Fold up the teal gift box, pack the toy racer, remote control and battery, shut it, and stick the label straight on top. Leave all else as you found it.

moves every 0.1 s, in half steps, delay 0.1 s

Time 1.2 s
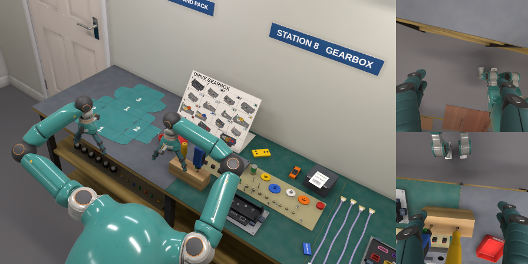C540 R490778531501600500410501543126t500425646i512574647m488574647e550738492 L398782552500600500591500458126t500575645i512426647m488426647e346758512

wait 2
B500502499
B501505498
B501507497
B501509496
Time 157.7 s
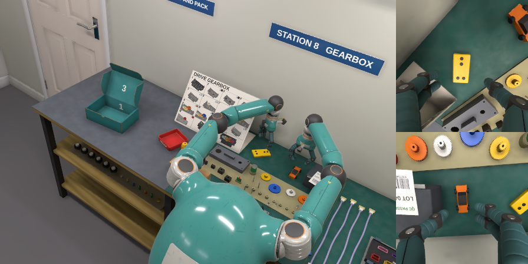C540 R644790563500600500419500558046t500467645i512530646m488530646e647740489 L606792595500600500519500402081t500550645i512451647m488452647e539744563

hold
R501536501500498500500 L497538500t500495500i500503500m500503500
R503572503 L496572501t500494500i500504500m500504500
R503582503 L494582503
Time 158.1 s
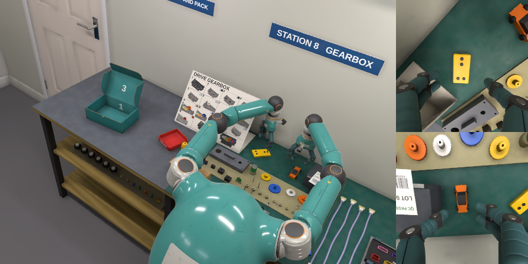C540 R644795563500600500418500557048t500467645i512532646m488532646e647744489 L606795595500600501519501402078t500548645i512452647m488453647e538746564

R500470503 L500502503i500504500m500504500
Li500504500m500505500
R497462503 Lt500499500i500505500
Lt500496500i500505500m500505500
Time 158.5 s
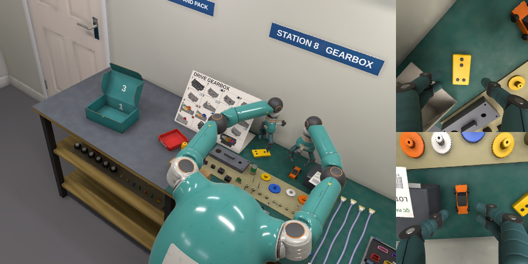C540 R644792563500600501418500557048t500467645i512532646m488532646e647742489 L606795595500600500519500402070t500544645i512456647m488457647e539746564

Lt500495500i500505500m500505500
L500496503t500495500i500505500m500505500
L500490503t500495500i500505500m500505500
L500484503t500495500i500505500m500505500
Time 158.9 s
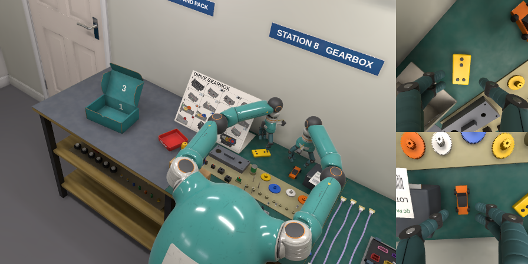C540 R644794563500600500418500557048t500467645i512532646m488532646e647742489 L606795595500600500519500402060t500540645i512462647m488463647e539746564

L500486500t500495500i500505500m500505500
Lt500495500i500505500m500506500
Lt500495500i500506500m500506500
L500500500t500495500i500506500m500506500
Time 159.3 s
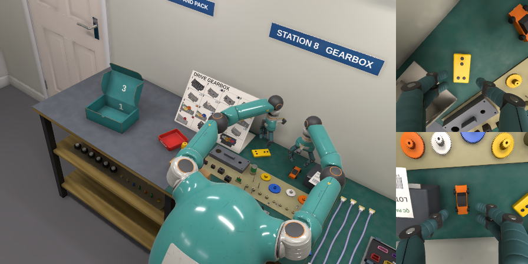C540 R644793563500600500418500557048t500467645i512532646m488532646e647742489 L606792595500600500519500402049t500534645i512467647m488468647e539744563

Lt500495500i500506500m500506500
L500500500t500495500i500506500m500506500
Lt500495500i500506500m500506500
Lt500495500i500506500m500506500
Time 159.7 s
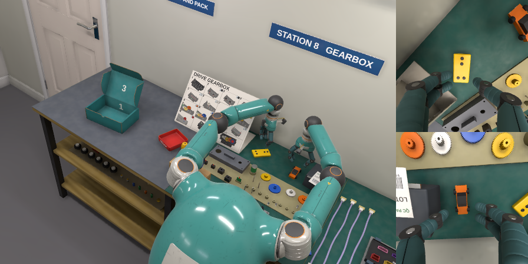C540 R644794563500600500418500557048t500467645i512532646m488532646e647742489 L606792595500600500519500402036t500528646i512474647m488476647e539744563

Lt500495500i500506500m500506500
Lt500495500i500506500m500506500
Lt500495500i500506500m500506500
Lt500495500i500506500m500506500
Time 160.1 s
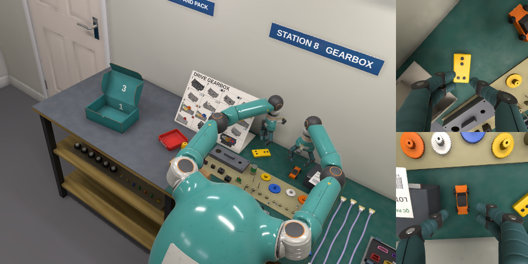C540 R644794563500600500418500557048t500467645i512532646m488532646e647742489 L606792595500600500519500402023t500522645i512481647m488482647e539744563

Lt500495500i500506499m500506499
Lt500495500i500506499m500506499
Lt500495500i500506500m500506500
Lt500495500i500505500m500505500
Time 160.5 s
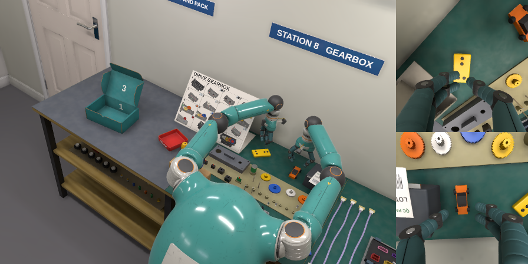C540 R644794563500600500418500557048t500467645i512532646m488532646e647742489 L606792595500600500519500402010t500516645i512488647m488489647e539744563

Lt500495500i500505500m500505500
Lt500495500i500505500
Lt500495500
Lt500497500i500501500e496478499
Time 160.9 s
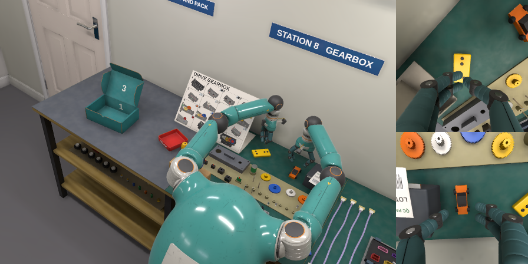C540 R644794563500600500418500557048t500467645i512532646m488532646e647742489 L606792595500600500519500402000t500510646i512494647m488495647e539744563

Lt500496499i500503499m500503499e499468499
Lt500492496i500507497m500507497e500466497
L499502499t500488494i500510495m500510495e499464496
Lt500492496i500507497m500507497e500462494
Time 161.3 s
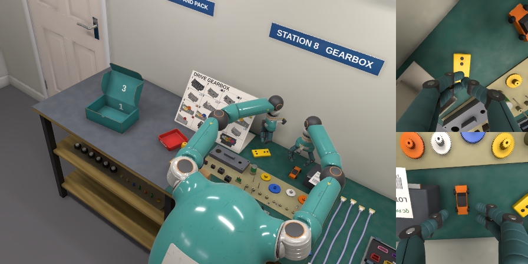C540 R644794563500600500418500557048t500467645i512532646m488532646e647742489 L606792595500600500519500402000t500506645i512497646m488497646e539739563

Lt500499500i500501500m500501500e506468492
Le509468489
Re500502500 L500504500e509464486
Lt500499499i500501499m500501499e510452482
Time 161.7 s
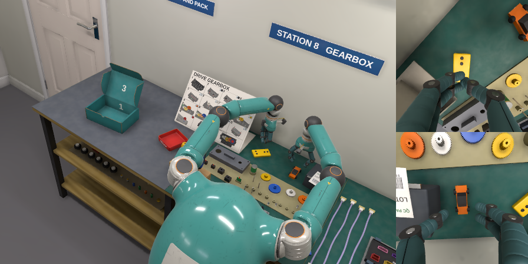C540 R644794563500600500418500557048t500467645i512532646m488532646e647742489 L606792595500600500519500402000t500506645i512497646m488497646e540732561

Le513458482
Le512470483
Lt500498499e514474483
Le514476483
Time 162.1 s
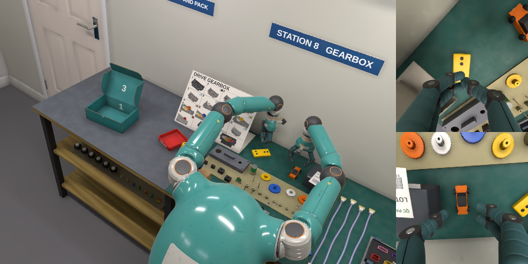C540 R644794563500600500418500557048t500467645i512532646m488532646e647742489 L606792595500600500519500402000t500506645i512497646m488497646e541725558

Le516480485
Le519480482
L500502500e519480479
Le516486485
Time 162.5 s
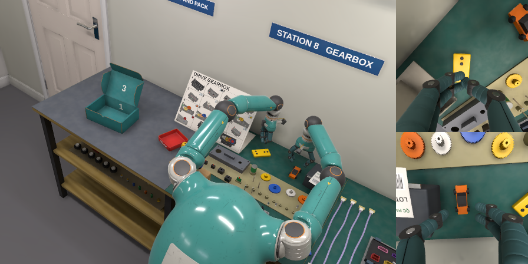C540 R644794563500600500418500557048t500467645i512532646m488532646e647742489 L606792595500600500519500402000t500506645i512497646m488497646e545721554

hold
hold
hold
R500532500 Lt500499500i500501500m500501500
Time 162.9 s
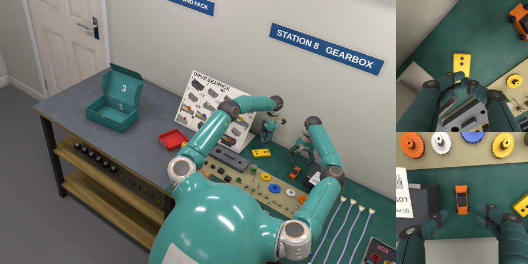C540 R644794563500600500418500557048t500467645i512532646m488532646e647742489 L606792595500600500519500402000t500506645i512497646m488497646e546719552

R501564499 Lt500510502i500489502m500489502
R501568499 Lt500523502i500470502m500469502
R501550501 Lt500534501i500464501m500464501
R500540500 Lt500530500
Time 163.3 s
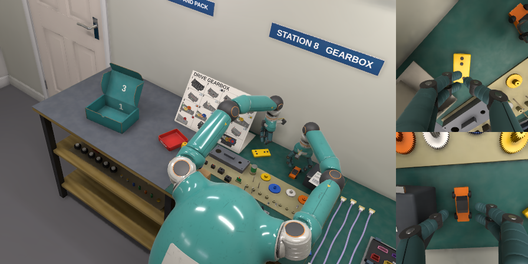C540 R644804563500600500418500557048t500467645i512532646m488532646e648748489 L606792595500600500519500402012t500515646i512487648m488486648e546719552

R500536500 Lt500521498i500480498m500480498
R503530497
Lm500494499
hold
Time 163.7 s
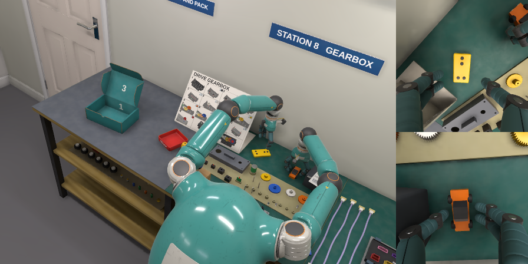C540 R644811563501600500418501557048t500467645i512532646m488532646e648751489 L606792595500600500519500402072t500546646i512456647m488456647e546719552

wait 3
L501500499
hold
hold
L501498499
hold
Rt500498500
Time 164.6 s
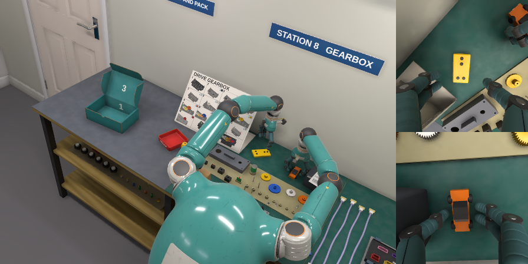C540 R644811563501600500418501557047t500467645i512532646m488532646e648751489 L606792595500600500519500402076t500548645i512454647m488454647e546719552

Rt500504500i500495500m500495500
Rt500505500
hold
Rt500505500i500496500m500496500
Rt500505500i500496500m500496500
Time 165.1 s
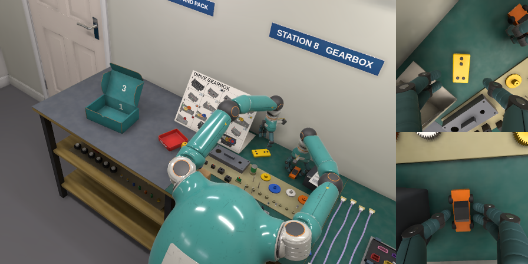C540 R644811563501600500418501557039t500471645i512527646m488528646e648751489 L606792595500600500519500402076t500548645i512454647m488454647e546719552

Rt500505500i500496500m500496500
Rt500505500i500496500m500496500
Rt500505500i500496500m500496500
Rt500502500i500496500m500496500
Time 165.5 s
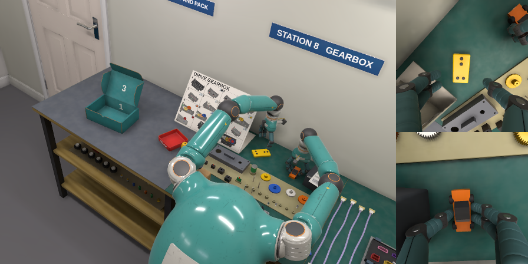C540 R644811563500600500418500557029t500477645i512523646m488523646e648751489 L606792595500600500519500402076t500548645i512454647m488454647e546719552

Rt500502499i500499500m500499500
Rt500507498i500496499m500495499
Rt500512495i500492497m500492497
Rt500513495i500491497m500491497
Rt500513496i500490497m500490497
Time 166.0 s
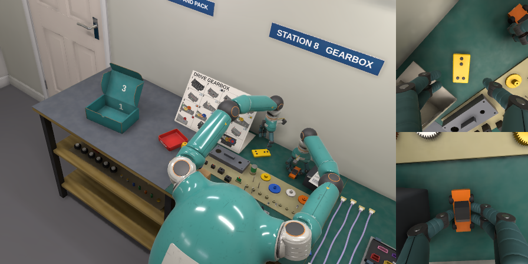C540 R644811563500600500418500557025t500480645i512522646m488522646e648751489 L606792595500600500519500402076t500548645i512454647m488454647e546719552

hold
hold
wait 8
R501500499
hold
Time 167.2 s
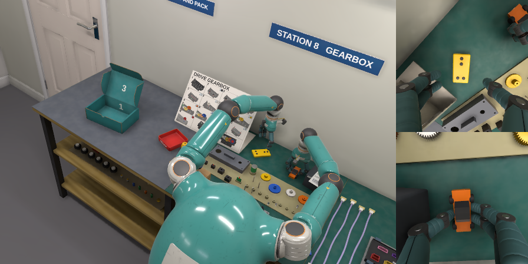C540 R644811563500600500418500557025t500480645i512522646m488522646e648751489 L606792595500600500519500402076t500548645i512454647m488454647e546719552

hold
hold
R501478499 L499538499499500501500e497522511
R500452500 L496572499e491542525
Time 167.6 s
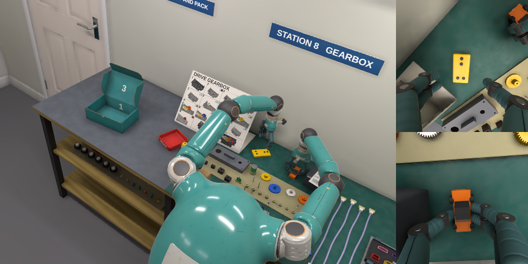C540 R644809563500600500418500557025t500480645i512522646m488522646e649751489 L606795595500600500519500402076t500548645i512454647m488454647e546720553

R501428501 L496580499e487550529
R501414501 L497564500e485544525
R500410500 L500552500e494536514
R499408499 L501540499e500526508
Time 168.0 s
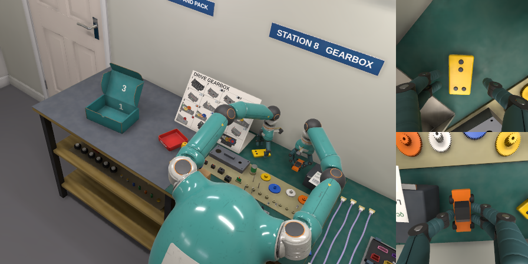C540 R644795563500600500418500557025t500480645i512522646m488522646e648744489 L605808595499600500519500402076t500548645i512454647m488454647e544728557

R497414489 L501524499
R498418477
R495430449499504501500e536462460 Lm500499500
R493438423499508501500e561464436
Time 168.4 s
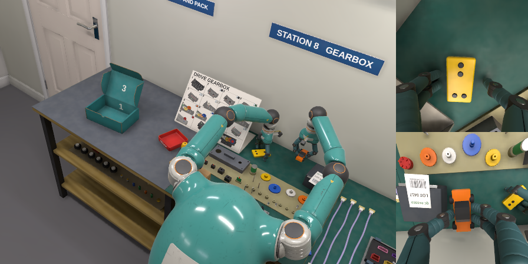C540 R644777559500600500418500558025t500480645i512522646m488522646e647735488 L606812595500600500519500402076t500548645i512454646m488454646e544731558

R492444405500510500500
R491450395499512501500
R489452394499512501500e553460413
R489454391499510501500e544454410
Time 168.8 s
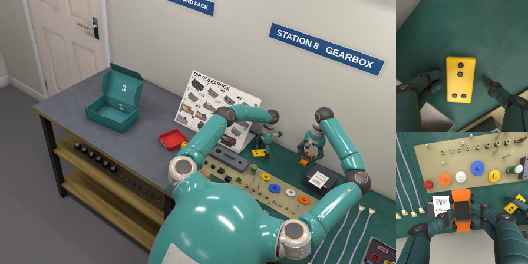C540 R641764536501600501424500564025t500480645i512522646m488522646e663726468 L606812595500600500519500402076t500547645i512454646m488454646e544731558

R488452389499510501500
R488452389499512501500
R488452389499512501500 Lm500499501
R489452391497510503500
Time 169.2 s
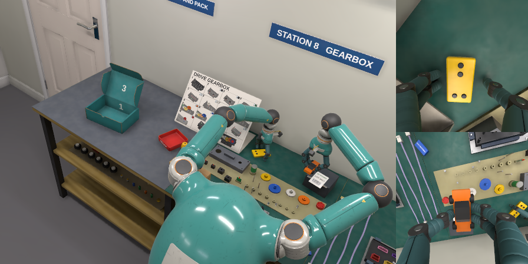C540 R639754512501600501429500570025t500480645i512522646m488522646e670720449 L606812594500600500519500402076t500547645i512454646m488454646e544731558

R489452391497510503500e514476414 Li500500501
R489452391499510501500
R488452389499510501500 Lm500498500
R489454397499510501500 Li500500499
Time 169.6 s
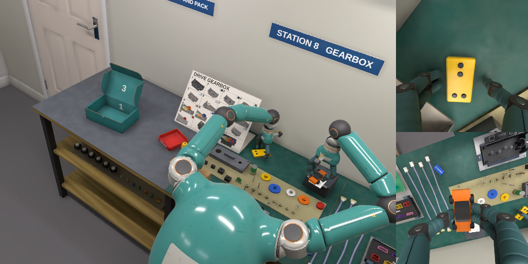C540 R637745491501600501434500575025t500480645i512522646m488522646e672716436 L606812594500600500519500402076t500547645i512453647m488454647e544731558

R494472436
R498490477
hold
R500500503
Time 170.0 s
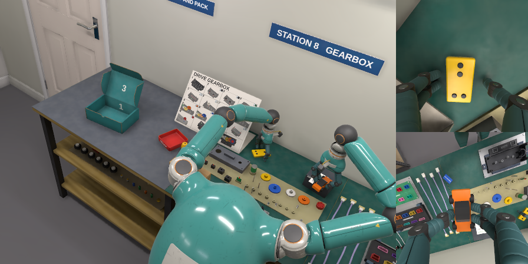C540 R635740480500600500436500577025t500480645i512522646m488522646e672715425 L606812594500600500519500402076t500547645i512454646m488453647e544731558

Lm500499500
hold
Lt500495500i500506500m500505500
hold
Lt500495500i500506500m500505500
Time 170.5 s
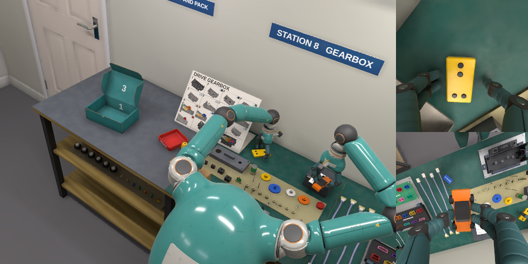C540 R635740480500600500436500577025t500480645i512522646m488522646e672715425 L606812595499600500519500402073t500545645i512456646m488454646e544731558

Lt500495500i500505500m500505500
Lt500495500i500505500m500505500
Lt500495500i500505500m500505500
Lt500495500i500505500m500505500
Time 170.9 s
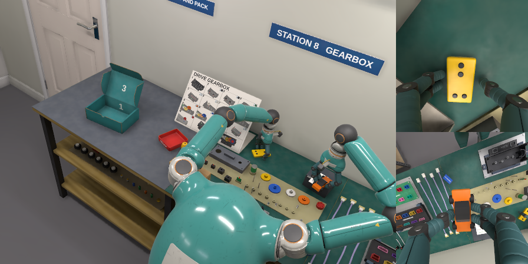C540 R635740480500600500436500577025t500480645i512522646m488522646e672715425 L606812595499600500519500402063t500539645i512462646m488457646e544731558

Lt500495500i500505500m500505500
Lt500495500i500505500m500505500
Lt500496500m500505500
Lt500496500i500504500m500505500
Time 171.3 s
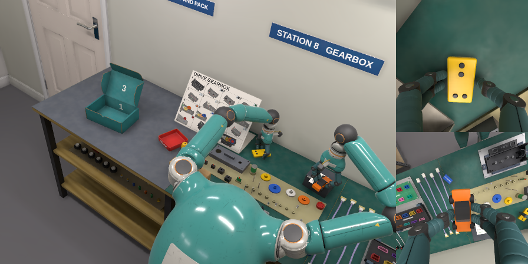C540 R635740480500600500436500577025t500480645i512522646m488522646e672715425 L606812595500600500519500402053t500533645i512466646m488461646e544731558

Lt500496500i500505500m500505500
Lt500499500m500505500
Lt500501500i500500501m500505500
Lm500505500
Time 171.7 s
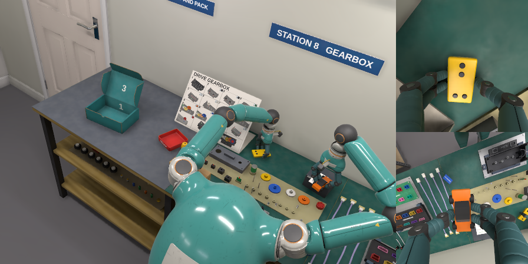C540 R635740480500600500436500577025t500480645i512522646m488522646e672715425 L606812595500600500519500402048t500532645i512467646m488466646e544731558

hold
Lt500495499i500504499m500502500
Lt500489498i500508499m500504500
Lt500485497i500511498m500508499
hold
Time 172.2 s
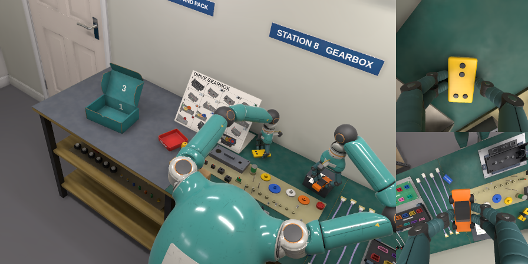C540 R635740480500600500436500577025t500480645i512522646m488522646e672715425 L606812595500600500519500402045t500530645i512468646m488468646e544731558

Lt500487497i500511498m500511498
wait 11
R451502492 L494474494
R403506485 L488444487
R380506479e477462542 L474424473
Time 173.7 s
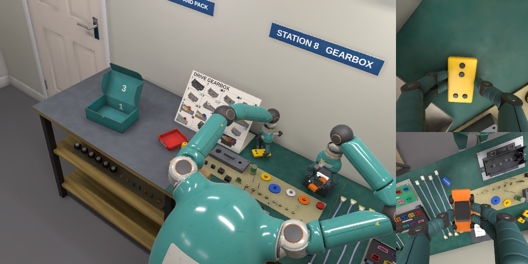C540 R629741479500600500436500577025t500480645i512522646m488522646e672714427 L605809594499600500519500402045t500530645i512468646m488468646e544730558

R387506481e472458543 L458420457
R430504487 L444414451e421424501
L437410452e409434501
R499500499 L426414463e400452502
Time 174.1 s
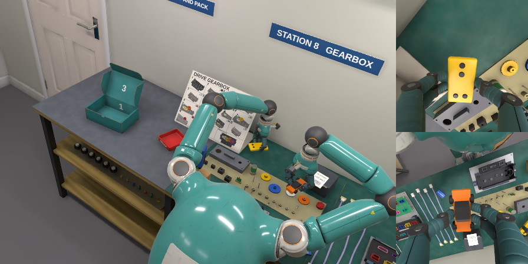C540 R610742476501600500436501577025t500480645i512522646m488522646e667707435 L595791585500600500519500402045t500530645i512468646m488468646e531714558

L417414474e394470505
L405422488e392484504
L402426497e394496502
L411432491e408502500
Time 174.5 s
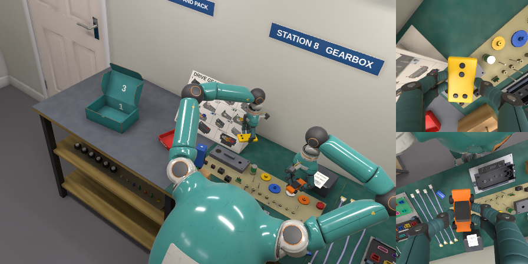C540 R610742476500600500436500577025t500480645i512522646m488522646e667707435 L574772580500600500519500402045t500530645i512468646m488468646e503707559

L430438485e425506497
L461462488e460506499
L486488497
hold
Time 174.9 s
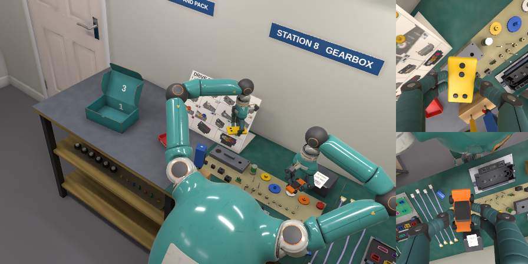C540 R610742476500600500436500577025t500480645i512522646m488522646e667707435 L565763578500600500519500402045t500530645i512468646m488468646e492708559

hold
hold
B499502501
B497506502
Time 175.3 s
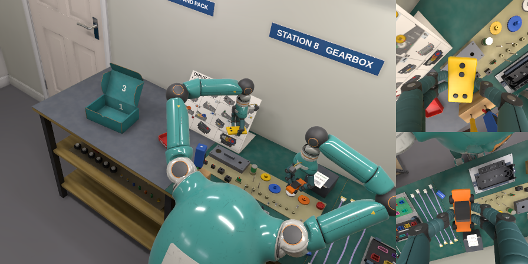C540 R611742476500600500436500577025t500480645i512522646m488522646e667707435 L565763578500600500519500402045t500530645i512468646m488468646e493708559

B495511504
B493515506
B491519508
B489522509
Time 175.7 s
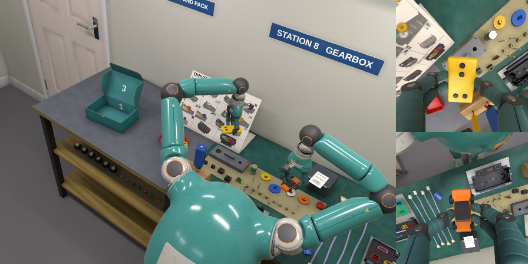C540 R603742479500600500435500576025t500480645i512522646m488522646e661707438 L556763580500600499521500402045t500530645i512468646m488468646e484708559

B487526510
B485529511
B484532513
B483533514
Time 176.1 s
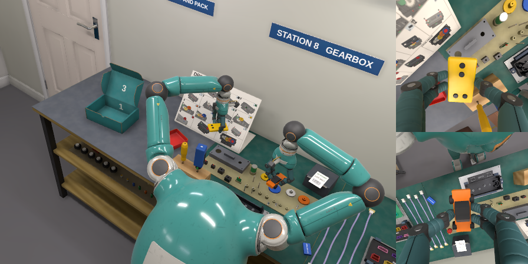C540 R588742483500600500433500574025t500480645i512522646m488522646e647707444 L537763582500600499524500403045t500530645i512468646m488468646e466708559

B482535515
B482537515
B481538515
B481538515
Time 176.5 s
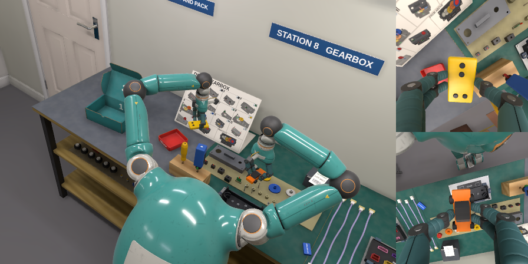C540 R569742487500600500429500571025t500480645i512522646m488522646e629707451 L513763585500600499529500404045t500530645i512468646m488468646e444708558

B481539515
B481538515
B482537515
B483534514
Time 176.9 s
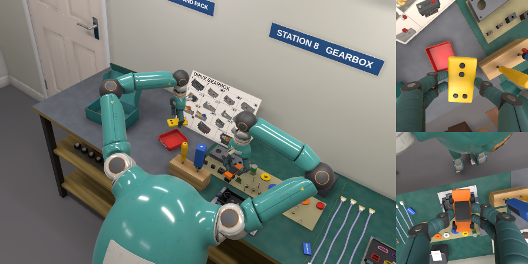C540 R551742491500600500427500568025t500480645i512522646m488522646e615707456 L492763586500600499532499405045t500530645i512468646m488468646e426708557

B484533513
B485530512
B486528512
R500500500 B488524510
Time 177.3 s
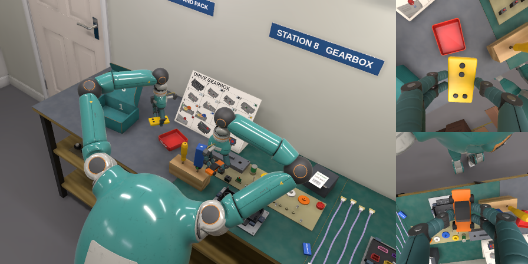C540 R532742493500600500424500565025t500480645i512522646m488522646e595707463 L468763586500600499536499407045t500530645i512468646m488468646e401708554

B489521508
B491517507
B494513506
B496509504
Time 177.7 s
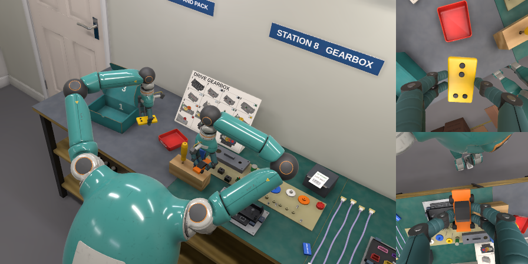C540 R522742494501600500422500563025t500480645i512522646m488522646e586707465 L457763585500600499538500408045t500530645i512468646m488468646e390708552

hold
B500502501
B503505502
B505510504
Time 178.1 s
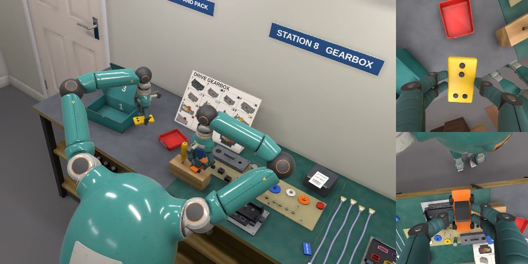C540 R521742495500600500422500563025t500480645i512522646m488522646e585707466 L455763585500600500539500408045t500530645i512468646m488468646e389708552

B508515507
B510519509
B512524511
B514527513
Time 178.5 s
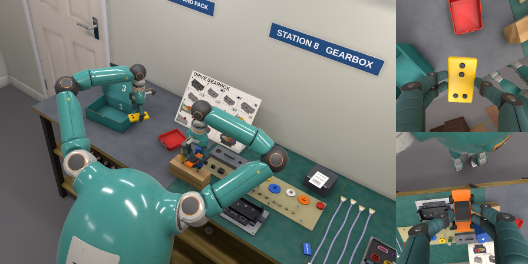C540 R515742502500600500421500561025t500480645i512522646m488522646e580707473 L447763592500600499541500409045t500530645i512468646m488468646e383708556

B516530514
B517533515
B518536516
B519537517
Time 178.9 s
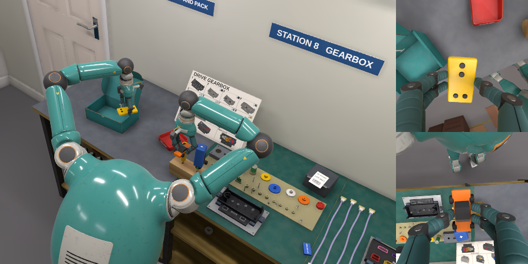C540 R502742516500600500418500557025t500480645i512522646m488522646e570707489 L431763602500600499545500411045t500530645i512468646m488468646e369708563

B519538518
B520539518
B519538518
B519536517
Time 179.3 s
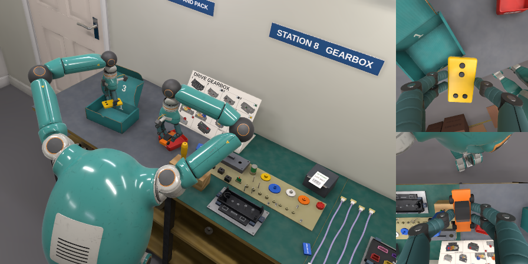C540 R486742533500600500415500553025t500480645i512522646m488522646e555707509 L410763615500600499549500413045t500530645i512468646m488468646e350708573

B518534516
B517532515
B515530514
B514527513
